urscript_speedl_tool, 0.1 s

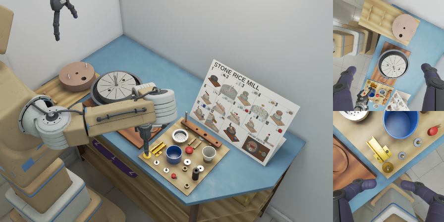R -82 1137 771, 0 100 -1, 8 -1 -100, 42, tips 0 -29 130, 0 29 130. L -392 767 1083, -1 100 2, 29 -2 96, 126, tips 0 74 146, 0 -74 146. Base. Camera 1229, 0 77 64, 100 0 0

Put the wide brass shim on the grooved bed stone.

speedl(in_tool([0.001, 0.001, 0.118, 0.00, 0.00, 0.00]), a=5) # right
rq_move(171) # right
set_thumb([0.000, 0.000, 0.000]) # right
set_index([0.000, 0.000, 0.000]) # right
speedl(in_tool([0.000, 0.000, 0.000, 0.00, 0.00, 0.00]), a=5) # left
rq_move(0) # left
set_thumb([0.000, 0.000, 0.000]) # left
set_index([0.000, 0.000, 0.000]) # left
set_base([0.000, 0.000, 0.00])
